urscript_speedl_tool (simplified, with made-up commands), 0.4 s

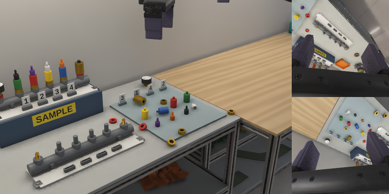R 256 245 1270, 0 100 0, -12 0 -99, 94. L 31 244 875, 0 100 0, -29 0 -96, 94. Base. Camera 1428, 0 44 90, 100 1 0

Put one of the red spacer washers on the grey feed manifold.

right: speedl(in_tool([0.000, 0.000, 0.000, 0.00, 0.00, 0.00]), a=5)
right: rq_move(0)
left: speedl(in_tool([0.000, 0.000, 0.000, 0.00, 0.00, 0.00]), a=5)
left: rq_move(0)
set_base([0.064, 0.066, -0.604])
